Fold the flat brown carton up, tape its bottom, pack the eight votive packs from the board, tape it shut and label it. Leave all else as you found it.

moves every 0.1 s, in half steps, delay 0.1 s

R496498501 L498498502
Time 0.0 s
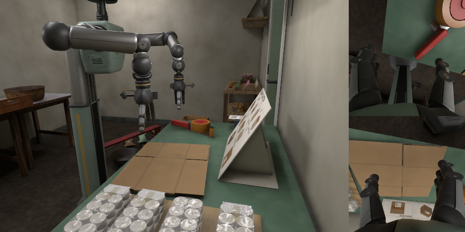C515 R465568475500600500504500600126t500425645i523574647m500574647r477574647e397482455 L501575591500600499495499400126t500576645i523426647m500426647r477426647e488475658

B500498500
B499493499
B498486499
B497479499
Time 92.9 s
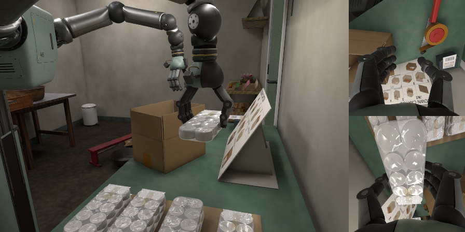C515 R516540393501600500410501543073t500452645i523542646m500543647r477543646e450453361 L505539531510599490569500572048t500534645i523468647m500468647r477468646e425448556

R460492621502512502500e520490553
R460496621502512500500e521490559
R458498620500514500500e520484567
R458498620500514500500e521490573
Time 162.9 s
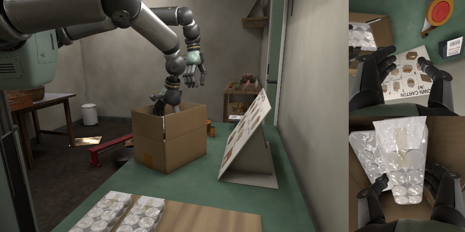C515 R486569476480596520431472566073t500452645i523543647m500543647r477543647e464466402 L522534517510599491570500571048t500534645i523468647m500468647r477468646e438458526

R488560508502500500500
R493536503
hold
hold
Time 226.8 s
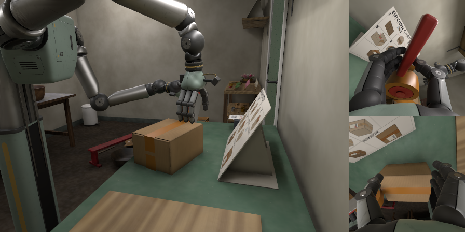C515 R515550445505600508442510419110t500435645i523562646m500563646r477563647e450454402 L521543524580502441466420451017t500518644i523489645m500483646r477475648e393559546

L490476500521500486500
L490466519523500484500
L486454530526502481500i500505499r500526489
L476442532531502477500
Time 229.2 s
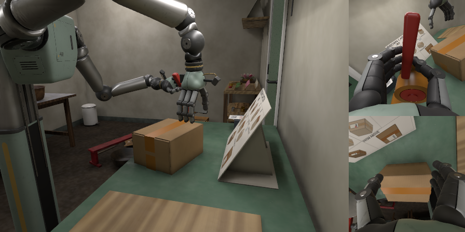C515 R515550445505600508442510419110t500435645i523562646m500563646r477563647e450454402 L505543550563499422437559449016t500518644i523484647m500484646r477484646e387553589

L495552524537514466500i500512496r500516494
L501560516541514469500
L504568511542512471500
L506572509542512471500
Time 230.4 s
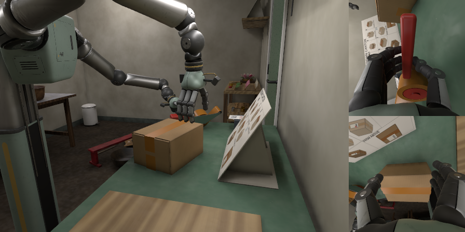C515 R515550445505600508442510419110t500435645i523562646m500563646r477563647e450454402 L507584558540543419483590539016t500519645i523484647m500485646r477486646e407532604

L489506502537532509500
L485504503537534507500e570432485
L484504507537536507500e568426476
L484504509536538505500e570426467
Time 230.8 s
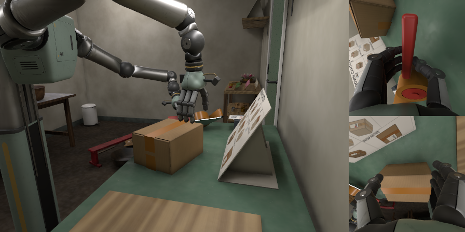C515 R515550445505600508442510419110t500435645i523562646m500563646r477563647e450454402 L505587558519566427491575565016t500519645i523484647m500485646r477485646e420519603

L488504510534538503500e563434459
L489506512535538499500e553444455
L493508513535538497500e545450456
L495510513534538494500e539454459
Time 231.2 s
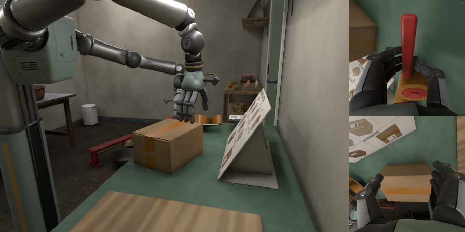C515 R515550445505600508442510419110t500435645i523562646m500563646r477563647e450454401 L502589561499583444511555582016t500519645i523484647m500485646r477486646e433505597

L497510516532538492500e527464465
L499512516533536488500e521472476
L503514515533534486500
L507514516534534484500
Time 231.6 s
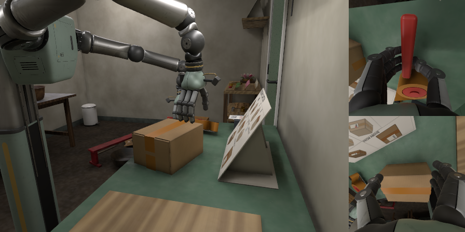C515 R515550445505600508442510419110t500435645i523562646m500563646r477563647e450454401 L502593565492595469538532587016t500519645i523484647m500485646r477485646e439497591

L512516512534532480500
L512516511532526480500
L509508508521516488500
L502500502507506495500
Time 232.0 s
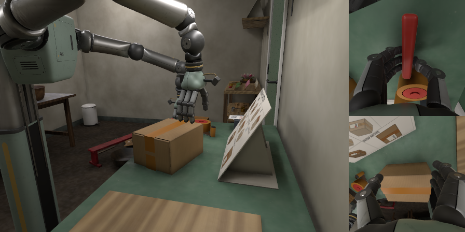C515 R515550445505600508442510419110t500435645i523562646m500563646r477563647e450454401 L505597569501600495560504580016t500519645i523484647m500485646r477486645e439495591

hold
Lt500474487i500513495m500512495r500511496
hold
hold
L494496497502500498500
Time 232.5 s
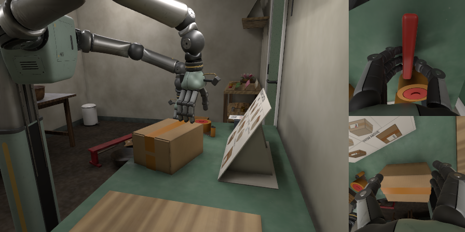C515 R515550445505600508442510419110t500435645i523562646m500563646r477563647e450454401 L506598569503600497562500578016t500519645i523484647m500485646r477486645e439495591

hold
hold
hold
R486504550495500505500 Lt500486495i500507498m500506498r500506499
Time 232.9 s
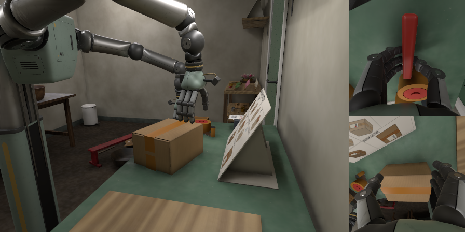C515 R515550445505600508442510419110t500435645i523562646m500563646r477563647e450454401 L506597569503600498562499578016t500519645i523484647m500485646r477486645e439495591

R472510603492498509500 Lt500501500i500501500m500501500r500501500
R458516620492498509500 Li500499500m500499500r500499500
R450524611493498507500
R444536591493498503500 Lt500499500i500499500m500499500r500499500
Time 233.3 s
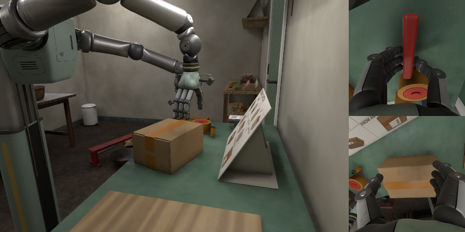C515 R511552462500600504442503419110t500435645i523562646m500563646r477563647e455455414 L506598569503600498562499578019t500522646i523484647m500485646r477486646e439495591

R439544574496500499500 Lt500500499i500498500m500499500r500499500
R445548553496500497500 Lt500504499i500495500m500495500r500495500
R456550536498500498500 Lt500507499i500492500m500492500r500492500
R470550521500500498500 Lt500507499
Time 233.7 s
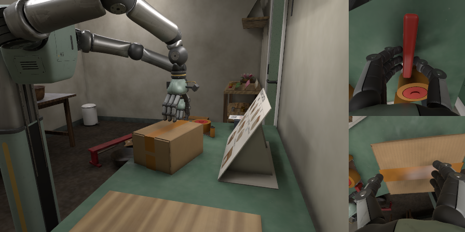C515 R499562479500600500442499418110t500435645i523562646m500563646r477563647e458460424 L506597569503600498562499578022t500523645i523481647m500482646r477483646e439495591

R480546508 Lt500503500r500495501
R489526502 Lm500498501r500497501
R496508499
Lt500499500
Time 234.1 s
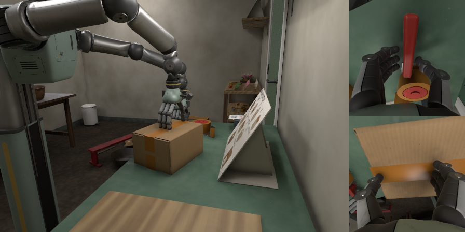C515 R495570482500600499442500418110t500436645i523563646m500563646r477564646e459465426 L506597569503600498562499578034t500528645i523475647m500476646r477476646e439495591

Ri500500501m500499501r500499501
hold
Rr500498501
Rt500499500
hold
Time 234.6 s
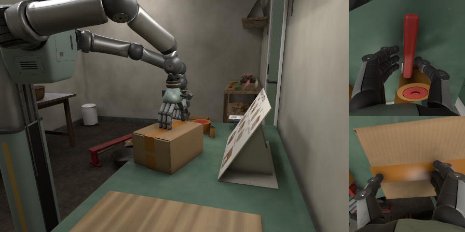C515 R495570482500600499442500418110t500436645i523563647m500563647r477564647e459465426 L506597569503600498562499578034t500527645i523475647m500475647r477475647e439495591

hold
L507500497501496504500t500497500i500505500m500504500r500504500
Rr500497500 L515502497503494507500t500495500i500506500m500506500r500505500
L511502496503496505500t500495500i500506500r500505500
L507500497t500495500i500506500m500506500r500505500
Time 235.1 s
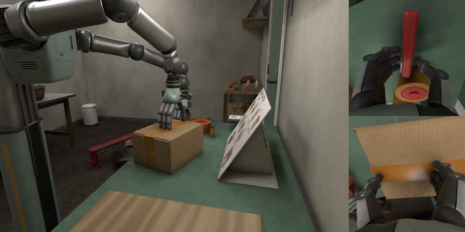C515 R495570482500600499442499418110t500435645i523563647m500563647r477564647e459465426 L507598569501600499561500580029t500525645i523478647m500478647r477478647e442495586

Rm500499500r500498501 L500500500t500495500i500506500m500506500r500505500
L498500500t500495500i500506500m500506500r500505500
Lt500495500i500506500m500506500r500505500
Rm500499500 Lt500496499i500503499m500503499r500503499
